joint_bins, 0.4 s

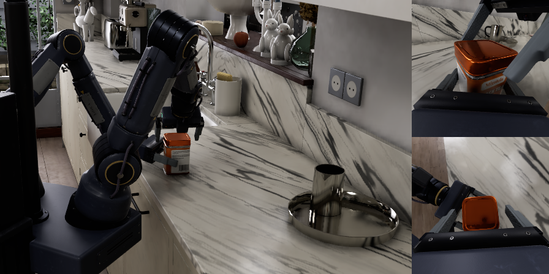R joints 48 6 50 125 -4 24 141, 428 -173 115, 45 35 -82, 61 -79 0, 110. L joints -23 58 -2 108 111 54 13, 428 -182 49, 12 -97 -19, -99 -12 0, 90. Torso joints 535. Camera -993 -925 645, 86 40 -31, 43 -90 3

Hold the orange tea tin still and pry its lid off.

128 128 128 128 128 129 128 153 128 128 128 128 128 128 128 185 128
